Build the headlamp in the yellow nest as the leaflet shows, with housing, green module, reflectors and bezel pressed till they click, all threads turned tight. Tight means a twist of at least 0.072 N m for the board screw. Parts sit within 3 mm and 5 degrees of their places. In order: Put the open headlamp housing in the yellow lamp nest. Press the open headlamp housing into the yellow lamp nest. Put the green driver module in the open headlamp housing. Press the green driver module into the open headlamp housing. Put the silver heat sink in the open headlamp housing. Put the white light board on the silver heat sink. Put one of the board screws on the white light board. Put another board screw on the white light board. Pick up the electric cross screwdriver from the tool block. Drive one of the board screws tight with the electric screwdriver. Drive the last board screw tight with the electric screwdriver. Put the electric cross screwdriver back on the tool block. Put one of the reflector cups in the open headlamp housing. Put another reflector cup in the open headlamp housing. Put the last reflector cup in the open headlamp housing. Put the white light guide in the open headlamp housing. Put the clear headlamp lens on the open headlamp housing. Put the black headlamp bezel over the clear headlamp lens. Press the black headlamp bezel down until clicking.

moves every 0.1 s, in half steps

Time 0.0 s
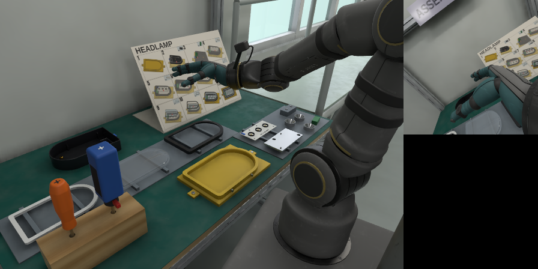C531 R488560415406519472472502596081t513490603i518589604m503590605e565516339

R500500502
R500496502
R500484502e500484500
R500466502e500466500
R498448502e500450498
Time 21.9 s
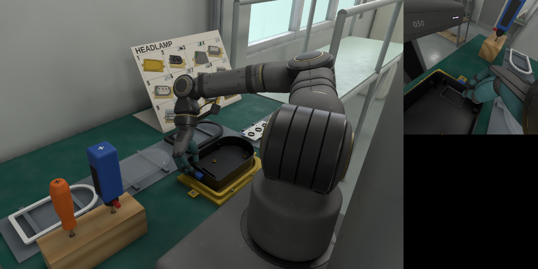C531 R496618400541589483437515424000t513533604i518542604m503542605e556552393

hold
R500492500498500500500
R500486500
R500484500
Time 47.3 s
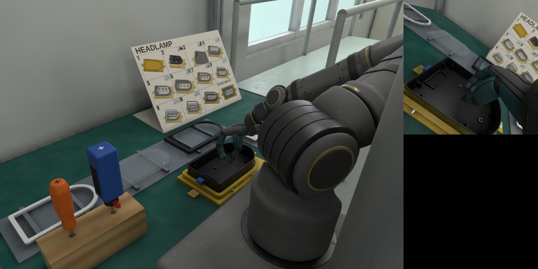C531 R517615411483597481427500568015t513526604i518553605m503554606e588524355

R500468500m500499499
hold
hold
hold
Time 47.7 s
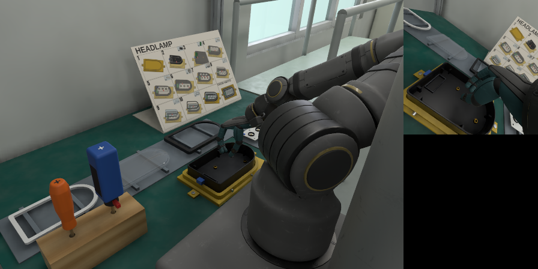C531 R517610411482597481427500568014t513526604i518553605m503552605e588523353

R498500502
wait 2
Rt500494501i500508502m500496497
Rt500482502i498521502m501486483
Rt500470501i496531500m501484470
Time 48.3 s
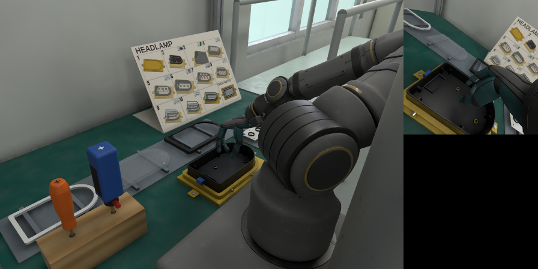C531 R517610411482597481427500568027t513515606i517567607m503542594e588523353

Rt500470498i495528497m502491467
Rm501498475
hold
hold
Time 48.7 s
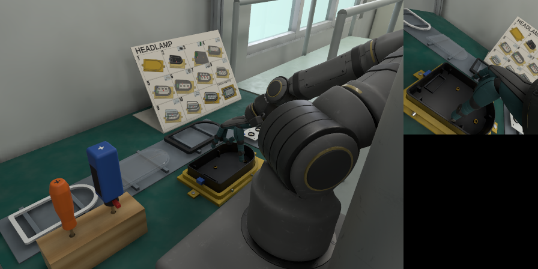C531 R517610411482597481427500568059t512491604i513588604m505537564e588523353

Rm500500498
hold
R500498502
Re499504494
Re500510490
Re500516488
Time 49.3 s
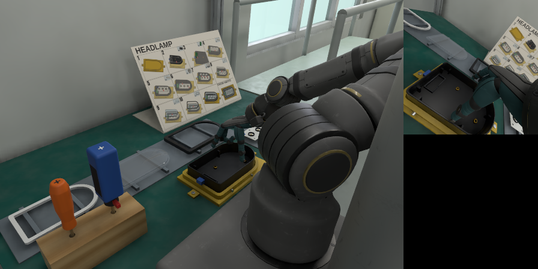C531 R517610411483597481427500568060t513490603i513588604m505537562e588523353

Re499520484
Re499524482
Re498528477
R498498500e498532477
